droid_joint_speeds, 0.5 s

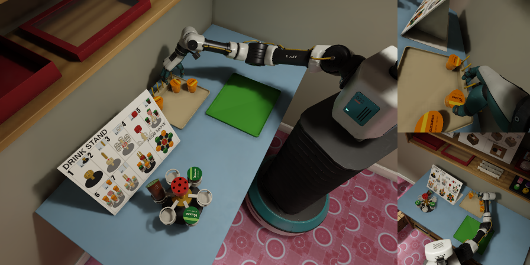R joints 38 59 62 63 -73 -23, 492 -657 910, 0 1 -100, 100 -2 0, 72, tips 15 3 124, 23 90 125, 6 91 125, -10 40 66, -22 39 59. Torso joints 292. Base. Camera 807 144 1745, -27 -46 -84, -87 49 0

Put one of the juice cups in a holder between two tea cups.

[0.05, -0.01, -0.13, -0.01, 0.03, -0.10, 0.25, 0.000, 0.000, 0.000, 0.000, 0.000, 0.000, 0.000, 0.000, 0.000, 0.000, 0.000, 0.000, 0.000, 0.000, 0.000, 0.000, 0.000, 0.000, 0.000]
